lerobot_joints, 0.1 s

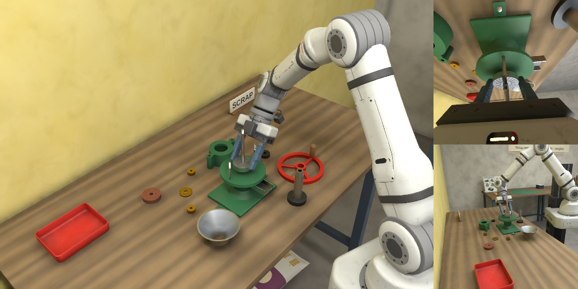R joints 92 33 103 36 64 46, 163 -488 939, 54 21 -82, -34 94 1, 55. Torso joints 481. Base. Camera 644 321 1709, -35 -72 -60, -88 46 -3
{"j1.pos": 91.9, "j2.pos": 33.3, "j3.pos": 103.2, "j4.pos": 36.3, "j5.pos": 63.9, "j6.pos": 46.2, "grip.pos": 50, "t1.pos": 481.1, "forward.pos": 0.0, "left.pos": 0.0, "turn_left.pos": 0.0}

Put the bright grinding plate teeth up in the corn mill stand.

{"j1.pos": 91.9, "j2.pos": 34.4, "j3.pos": 103.5, "j4.pos": 36.7, "j5.pos": 62.7, "j6.pos": 45.3, "grip.pos": 41, "t1.pos": 481.2, "forward.pos": 0.1, "left.pos": 0.0, "turn_left.pos": 0.0}
